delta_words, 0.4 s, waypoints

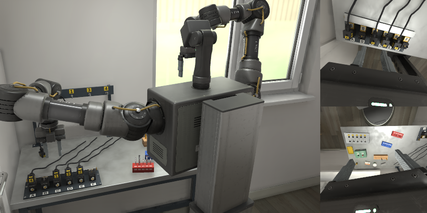R 149 329 1246, 0 100 0, -85 0 -52, 110. L -436 639 1040, 1 100 0, 94 -1 33, 40. Base. Camera 806, 1 37 93, 100 -2 0

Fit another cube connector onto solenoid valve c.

done
